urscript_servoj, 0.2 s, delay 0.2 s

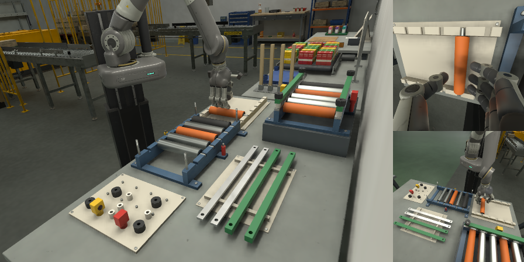R joints -51 33 1 123 29 26 71, 299 401 95, -13 21 -97, 49 -84 -25, 45, tips 0 -35 176, 30 34 178, 0 33 178, -30 33 178. Torso joints 874. Base. Camera 1299 -231 538, -81 38 -45, 46 89 -8
servoj([-0.8884, 0.5738, 0.0090, 2.1528, 0.5146, 0.4568, 1.2375])
rq_move(179)
set_thumb([0.000, -0.035, 0.176])
set_index([0.030, 0.034, 0.178])
set_middle([0.000, 0.033, 0.178])
set_ring([-0.030, 0.033, 0.178])
set_torso([0.874])
set_base([0.000, 0.000, 0.0000])

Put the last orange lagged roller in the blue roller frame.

servoj([-0.8836, 0.5873, 0.0233, 2.1470, 0.5312, 0.4438, 1.2340])
rq_move(180)
set_thumb([0.000, -0.036, 0.176])
set_index([0.030, 0.033, 0.178])
set_base([0.000, 0.000, -0.0001])
